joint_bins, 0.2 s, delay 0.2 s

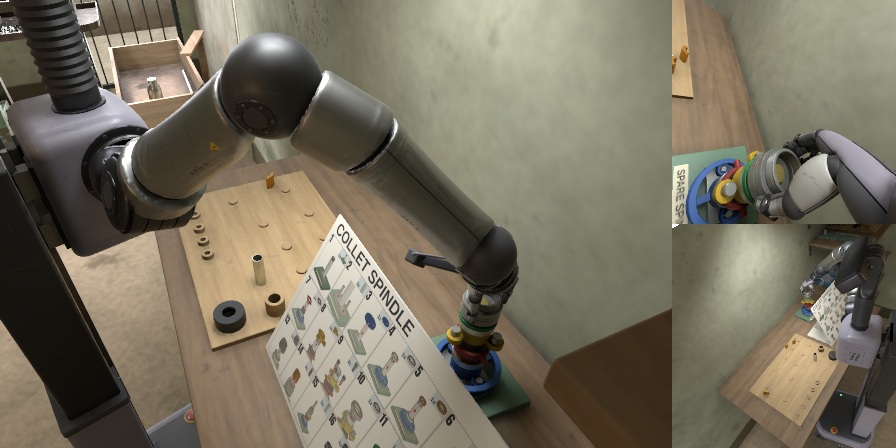R joints 162 41 -41 97 38 -34 -101, 413 -466 191, 1 0 -100, 97 26 0, 50, tips 11 6 104, 18 69 105, 3 69 105, -11 64 103. Torso joints 845. Base. Camera -54 -717 730, 48 62 -62, 79 -62 -1

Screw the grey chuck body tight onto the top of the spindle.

120 117 147 140 167 190 171 111 128 128 128 128 128 128 128 128 128 128 128 128 128 128 128 128
